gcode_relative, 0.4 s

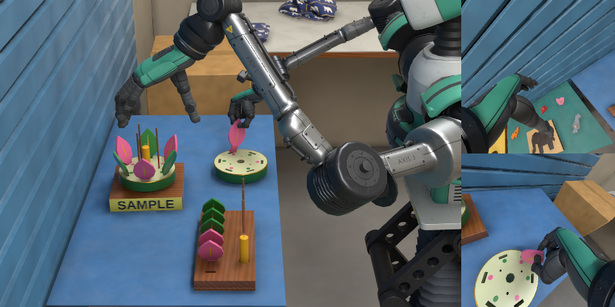R 443 -532 906, 17 23 -96, 61 -79 -8, 0, tips 19 37 105, 19 52 107, 6 45 63, -10 43 56, -22 42 51. L 555 246 1306, 1 0 -100, -100 0 -1, 96, tips 15 12 123, 21 -106 124, 4 -106 125, -13 -107 122, -28 -104 102. Base. Camera 396 1381 1831, 3 -88 -47, -100 -3 -1

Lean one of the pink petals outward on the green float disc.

T1 G91 G1 X15.7 Y-4.2 Z-7.6 A3.1 B11.7 C-1.1 S0.0
T1 M100 (thumb) -0.6 -1.0 0.5
